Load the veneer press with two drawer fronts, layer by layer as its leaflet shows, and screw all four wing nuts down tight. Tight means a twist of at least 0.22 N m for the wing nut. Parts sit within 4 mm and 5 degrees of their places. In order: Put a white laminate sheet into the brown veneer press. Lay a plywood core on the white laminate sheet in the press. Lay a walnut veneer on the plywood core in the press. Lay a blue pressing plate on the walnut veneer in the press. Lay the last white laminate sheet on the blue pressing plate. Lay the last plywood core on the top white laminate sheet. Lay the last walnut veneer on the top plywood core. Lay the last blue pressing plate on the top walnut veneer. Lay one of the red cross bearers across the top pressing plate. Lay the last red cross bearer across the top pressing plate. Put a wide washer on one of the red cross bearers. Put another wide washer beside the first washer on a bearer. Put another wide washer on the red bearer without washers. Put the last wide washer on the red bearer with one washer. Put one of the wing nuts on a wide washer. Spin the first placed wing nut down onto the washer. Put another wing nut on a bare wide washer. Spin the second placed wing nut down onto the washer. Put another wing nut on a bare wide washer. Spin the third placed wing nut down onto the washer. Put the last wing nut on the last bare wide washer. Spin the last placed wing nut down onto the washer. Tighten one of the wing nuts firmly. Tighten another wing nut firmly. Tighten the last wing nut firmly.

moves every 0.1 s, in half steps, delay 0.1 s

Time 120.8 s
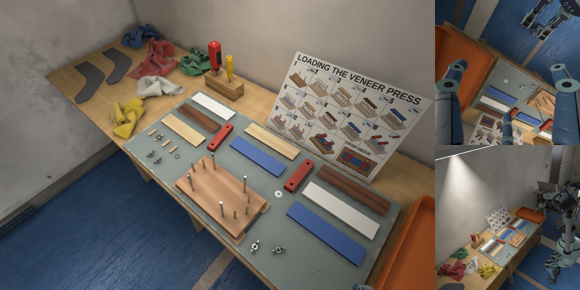C552 R543608242500600501424499565142t500418647i571541647m429541647e468521204

hold
B501501500
B503504500
B506509500
B510514500
B513518500
B516521500
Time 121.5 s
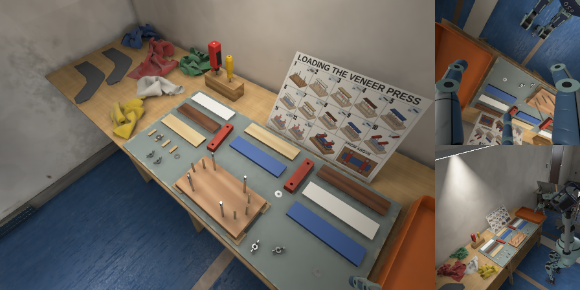C552 R542608246500600501424499565142t500418647i571541647m429541647e467521208

B519525500
B521528500
B522531500
B524533501
B526535501
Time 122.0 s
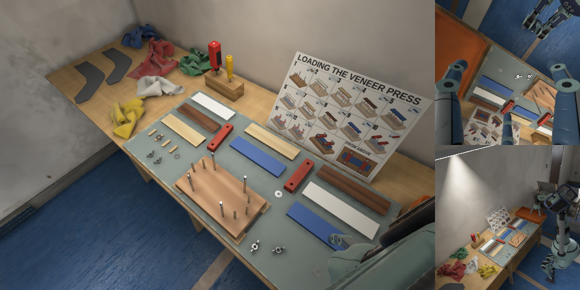C552 R538608263500600501424499565142t500418647i571541647m429541647e463521225

B527537500
B527538500
B527538500
B528538500
B528537500
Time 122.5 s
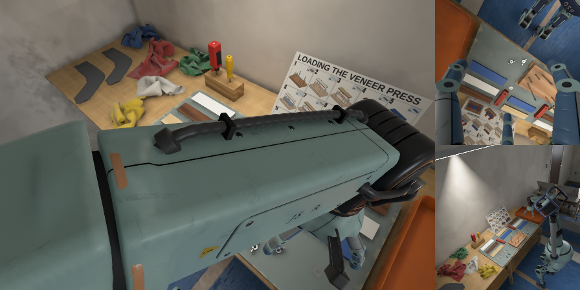C552 R532608287500600501424499565142t500418647i571541647m429541647e457521249

B526536501
B525534501
B523531500
B522529500
B519526500
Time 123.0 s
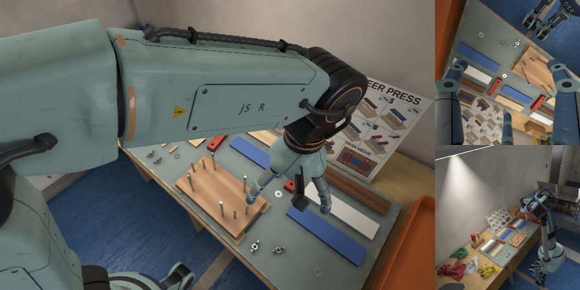C552 R527608310500600501424499565142t500418647i571541647m429541647e452521272

B516523500
B514520500
B511515500
B508510500
B505506500
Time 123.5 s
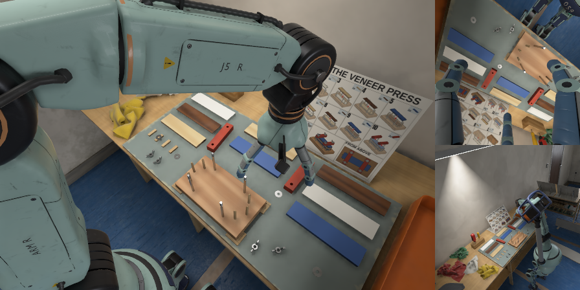C552 R523608325500600501424500565142t500418647i571541647m429541647e449521286

hold
hold
hold
hold
hold
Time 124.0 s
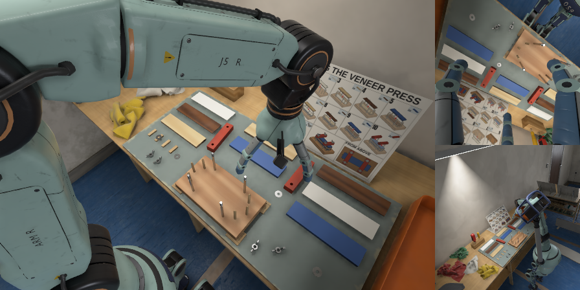C552 R523608326500600501424499565142t500418647i571541647m429541647e448521288

R518520501500510500500t500502500i498499500m502499500
R537540502500524500500t500512500i490494500m510494500
R555556502500542500500i490494500m510494500
R563568501500556498500t500510499i491495499m509495499
R569576502500564498500t500507499i491495499m509495499
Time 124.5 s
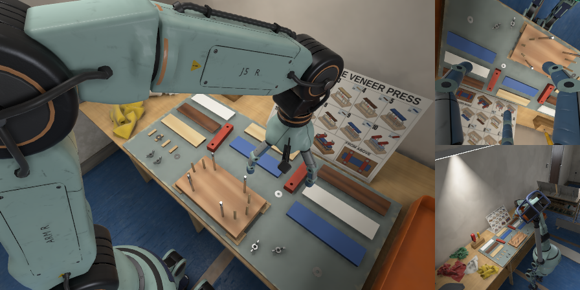C552 R530615326500600501436499577127t500428647i562536647m438536647e456524291

R573578501500568498500t500505500i490495500m510495500
R573578501500570498500t500505500i489494500m511494500
R574578503500570498500t500506500i495497500m505497500
R574576503500568498500t500508500i496497500m504497500
R573578501500568498500t500509500i497498500m503498500
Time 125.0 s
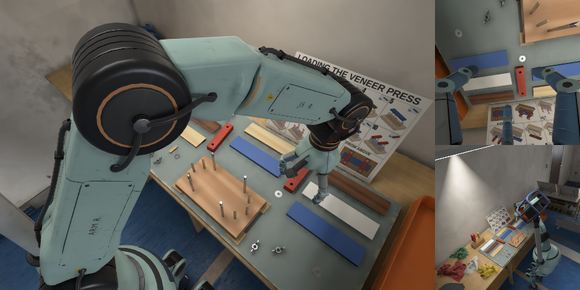C552 R550636327500600500494500600100t500438646i549528647m452528647e477536298

R573578501502568498500t500499500i496498500m504498500
R574578503502568498500t500502501i490495500m510495500
R569572502500564498500t500503500i499500500m501500500
R561566501500554498500t500504500i498499500m502499500
R549552501500536498500i504502500m496502500
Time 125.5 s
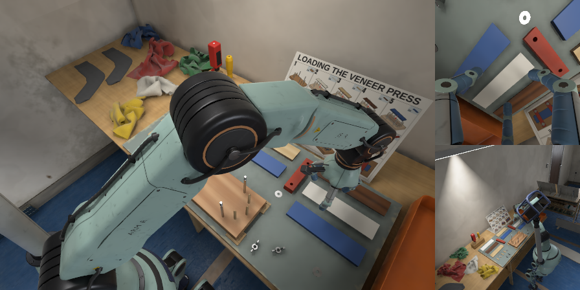C552 R569657327499600500554501584085t500445647i542524647m458524647e496555302

R537538502500520498500t500501500
R520520500
hold
R500500500502500498500
Ri501500500m499500500
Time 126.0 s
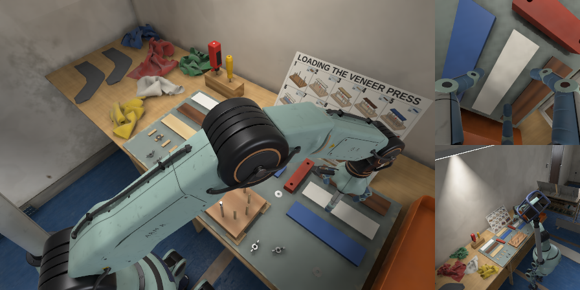C552 R577665328500600500568501573089t500447647i545526647m455526647e503565303

hold
hold
hold
R502520502
R506542501498502500500
R504544501
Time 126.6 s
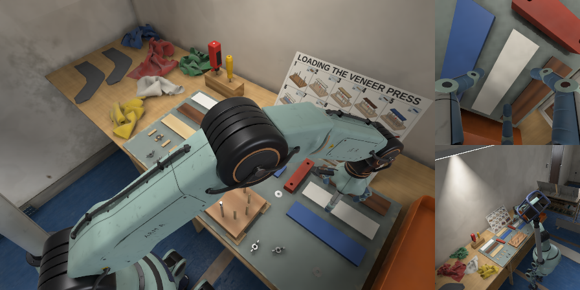C552 R577667328500600500568500573089t500447647i546526647m454526647e503566303

R502530500500500500500
R500516500
hold
hold
hold
Rt500510500
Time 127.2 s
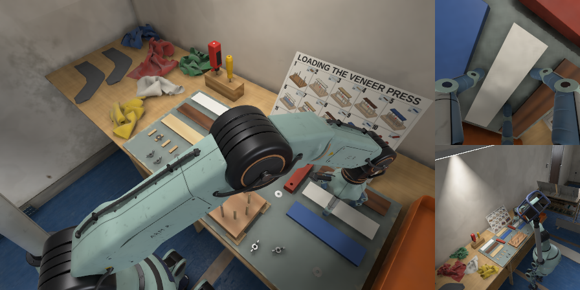C552 R578674328500600500569500573089t500447647i546526647m454526647e505570304

hold
Rt500509500
Rt500508500
Rt500509499
Rt500509499
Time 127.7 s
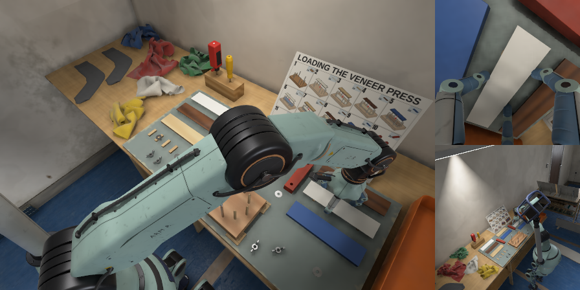C552 R578674328500600500569500573083t500459647i546528647m454527647e505570304

Rt500510498
Rt500510498
Rt500510498
Rt500510498
hold
hold
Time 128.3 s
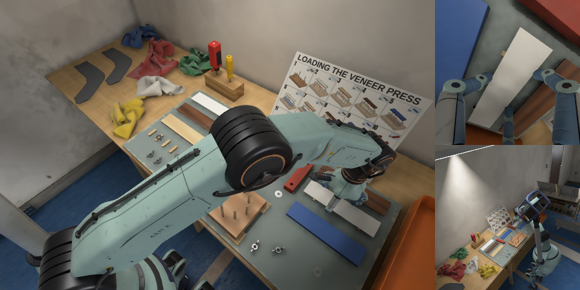C552 R578674328500600500569500573082t500462647i546530647m454530647e505570304

R500482500
R496464501
R486452500
R472450503
R450448507
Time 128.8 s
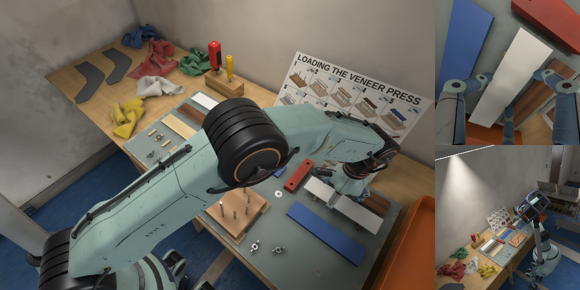C552 R576666328500600500569500573082t500463647i546530647m454530647e503566304

R429450511
R415448513
R407444514
R403442513
R403442513
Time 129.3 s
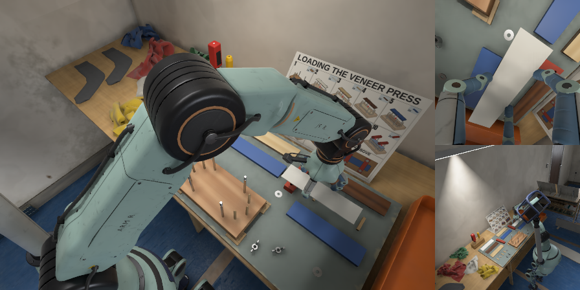C552 R555652331501600500569500573082t500463647i546530647m454530647e488547303

R403442513
R403444515
R403456515
R401468514
R395480515
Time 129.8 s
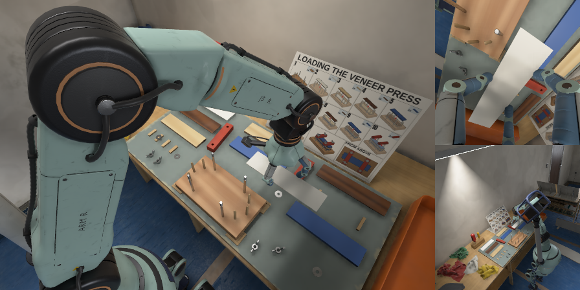C552 R529638335501600500569500573082t500463647i546530647m454530647e466531299

R391490517
R391496517
R391500515500498502500
R397506514
R407510514
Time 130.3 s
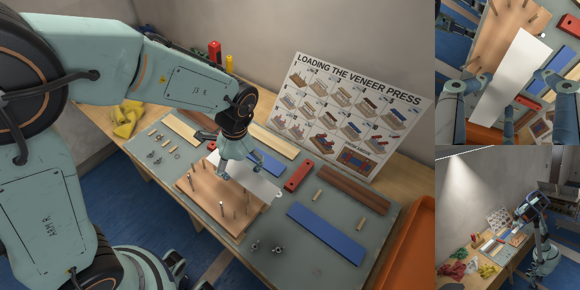C552 R499637339501600499568500573082t500463647i546530647m454530647e449523293

R425514511
R447516509
R472510505
hold
hold
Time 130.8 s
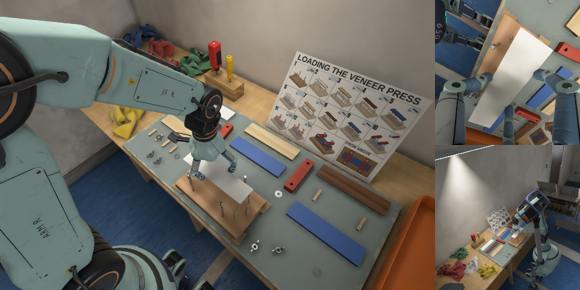C552 R484640341500600499568501573082t500463647i546530647m454530647e443521290

R500500500
hold
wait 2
R500502502500500498500
R500506502
R498518502
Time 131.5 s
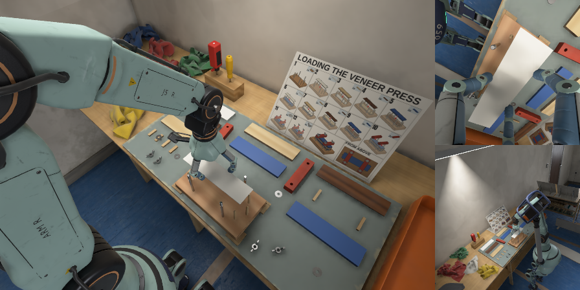C552 R485640342500600499568500573082t500463647i546530647m454530647e443521290

R498530500
R500540500
R500542500
R500536500
R500526500
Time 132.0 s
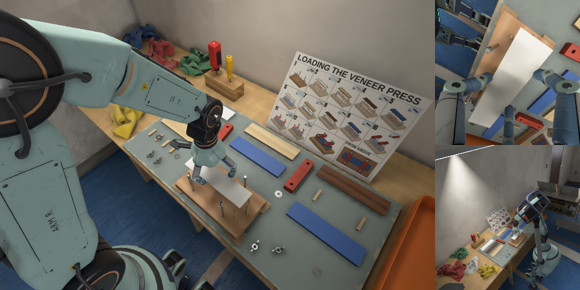C552 R484648342500600499568500573082t500463647i546530647m454530647e447523295

R500512500
hold
R500500500
hold
hold
hold
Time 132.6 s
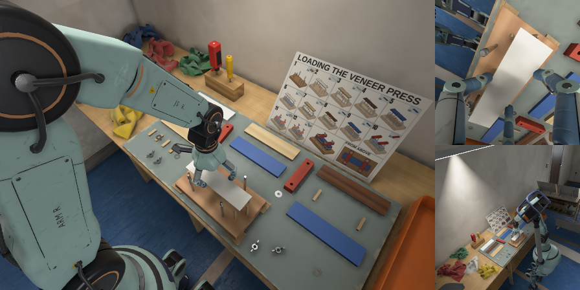C552 R484652342500600499568500573082t500463647i546530647m454530647e449524297

hold
R500502500
R502506500
R502510500500502500500
R500514500
R498520500
R498526500
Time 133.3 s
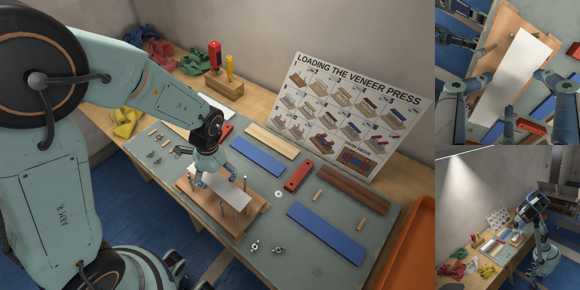C552 R485654342500600499569500572082t500463647i546530647m454530647e450524299

R500532500
R500536500
R500538498
R500536500502500500500
R500526500
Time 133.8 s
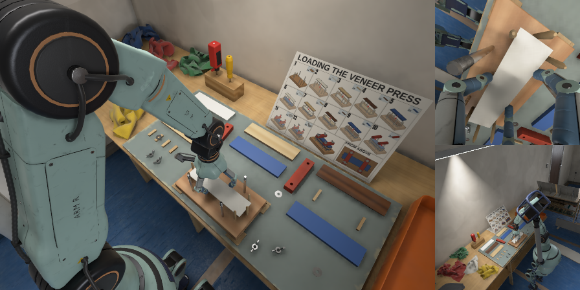C552 R485665342500600499569500572082t500463647i546530647m454530647e455529306

R500514500
hold
hold
R500500500
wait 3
Rt500502500i500498500m500498500
Rt500499500i500499500m500500501
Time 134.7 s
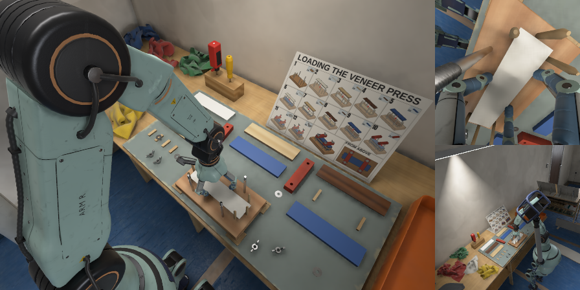C552 R485667342501600500569500572082t500463647i546530647m454530647e456529307

Rt500498500i502501500m498501500
R500496500t500497500i504502500m496502500
R503474504t500489500i507503500m493502500
R505448505t500487500i505501500m496500500
R505424503i500497500m500497500
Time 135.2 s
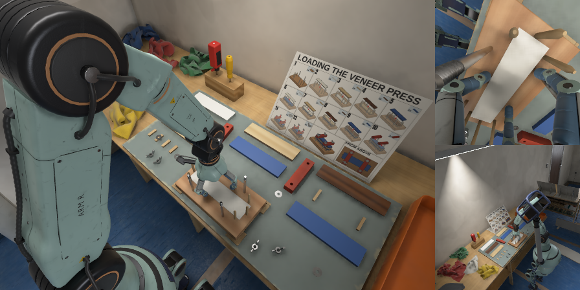C552 R485664342501600500569500572092t500457647i550532647m450532647e455528305

R502412502i496495500m505495500
R500414500i494495500m506495500
R502424502m504497500
R507442507498500500500
R515462516i499499500
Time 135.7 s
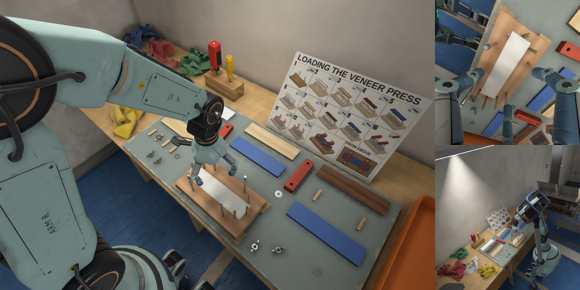C552 R485643343501600500569499573091t500447647i547528647m454527647e445522292

R528480532
R542494543
R555510557
R560524564
R565538570
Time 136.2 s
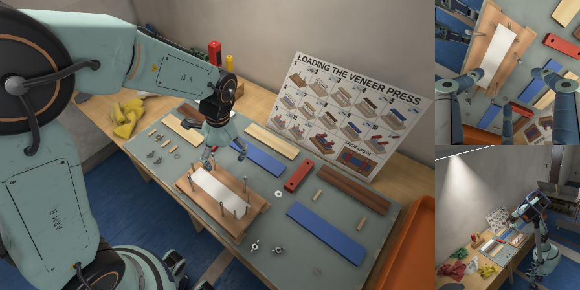C552 R496638354500600499569500573091t500447647i546527647m454527647e452526301

R567544569
R567548569
R567548569
R565546570
R565546570
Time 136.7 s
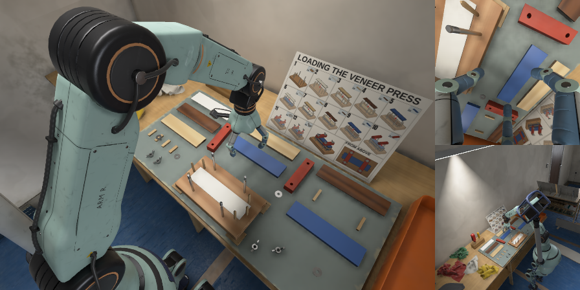C552 R514650372500600499569501573091t500447647i546527647m454527647e468542319

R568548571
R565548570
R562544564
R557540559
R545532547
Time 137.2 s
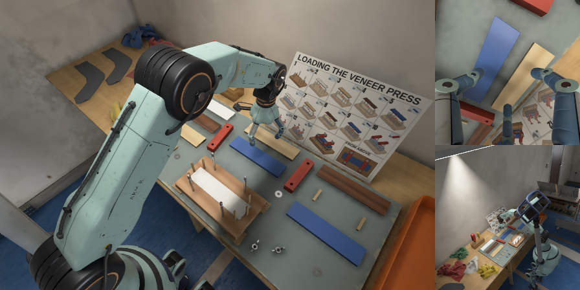C552 R529661389500600499569501573091t500447647i546527647m454527647e479560331

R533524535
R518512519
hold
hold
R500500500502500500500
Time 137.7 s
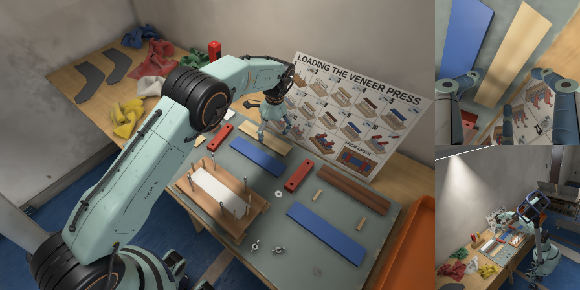C552 R537667397500600500569500573091t500447647i546527647m454527647e483572336

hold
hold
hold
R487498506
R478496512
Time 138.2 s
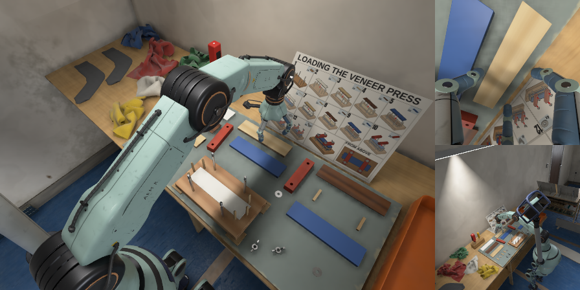C552 R537667397500600500569500573091t500447647i546527647m454527647e483572336

R483498509
R492500503
hold
hold
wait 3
R495518505
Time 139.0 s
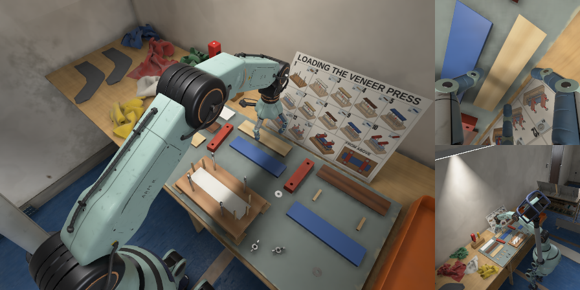C552 R534666398500600500569500573091t500447647i546527647m454527647e482571337

R489536508
R491538506
R496530503
R498518500
hold
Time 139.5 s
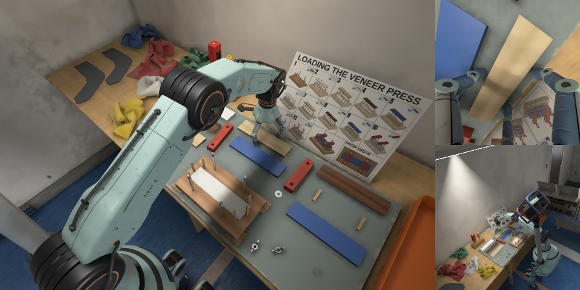C552 R532673399500600500569500573091t500447647i546527647m454527647e482574338

hold
Rt500515500
hold
Rt500514499
Rt500514498
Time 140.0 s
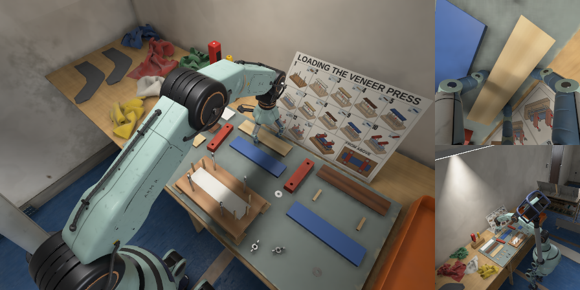C552 R532674400500600500569500573084t500457647i546527646m454527647e482574338

Rt500516497
Rt500516497
Rt500517496
Rt500518495
hold
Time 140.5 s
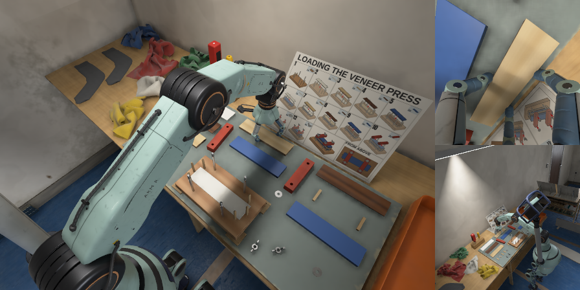C552 R532674400500600500569500573082t500464647i546531646m454532647e482574338

Rt500517494i499494500
hold
hold
R500484500
R497468496
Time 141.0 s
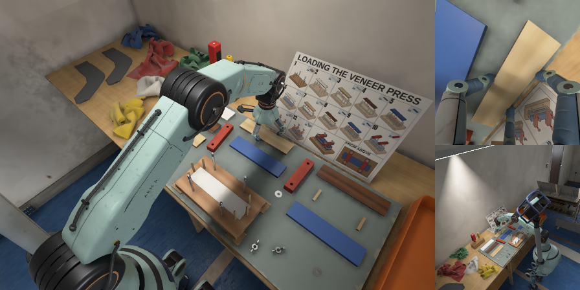C552 R532674400500600500569500573082t500467646i546534646m454534647e482574338

R489454486
R479448473
R466444457
R453444443
R445444433
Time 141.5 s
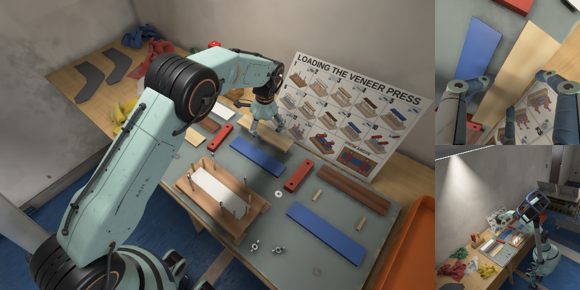C552 R528662394501600501569499573082t500467646i546534646m454534647e478562333

R443444429
R445446431
R445444431
R445444431
R445446433
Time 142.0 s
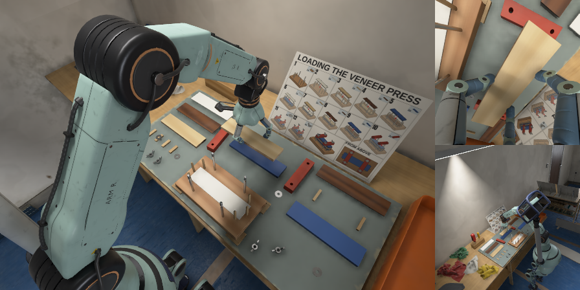C552 R513647376501600501569499573082t500467646i546534646m454534647e465539318

R446454434
R448462434
R445476431
R440490427
R441500429
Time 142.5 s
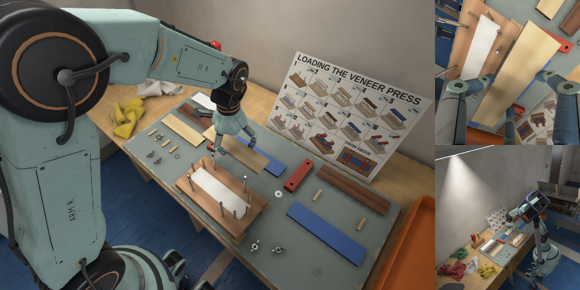C552 R498637357501600501569499573082t500467646i546534646m454534647e452526301

R448506434
R458508447
R469510461
R482520479
R495532495
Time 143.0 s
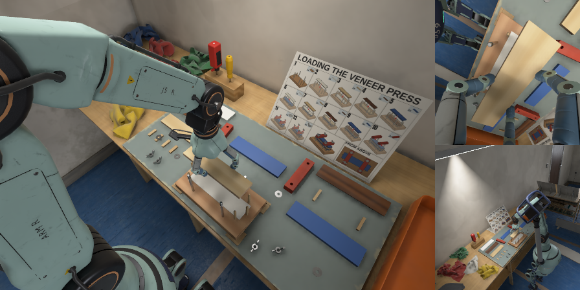C552 R485638341501600501569499573082t500467646i546534646m454534647e442520289

R500542500
R500542500
R500534500
R500526500
R500514500
